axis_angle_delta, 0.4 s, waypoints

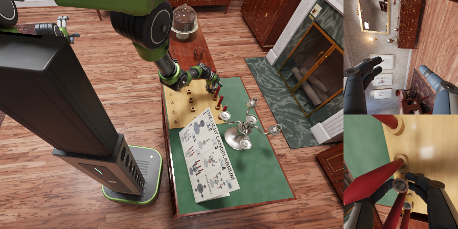R 504 -568 851, 5 -30 -95, -17 94 -31, 21, tips 0 -20 144, 12 18 147, -12 19 146. L 502 326 1232, 95 24 -18, -17 -4 -98, 80, tips 0 49 146, 12 -48 147, -12 -48 147. Base. Camera -347 -345 1817, 53 5 -85, 12 -99 2

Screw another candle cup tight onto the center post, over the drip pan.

right position: -1.1 -0.5 12.1; rotation: -0.03 -0.02 -1.00 2.6; gripper: 0.6; thumb: 0.0 1.2 -0.4; index: 0.0 -1.1 -0.4; middle: 0.0 -1.0 -0.3
left position: 0.0 0.0 0.0; rotation: -0.99 -0.15 0.03 0.1; gripper: 8.0; thumb: 0.0 0.0 0.0; index: 0.0 0.0 0.0; middle: 0.0 0.0 0.0
base: 0.0 0.0 0.0
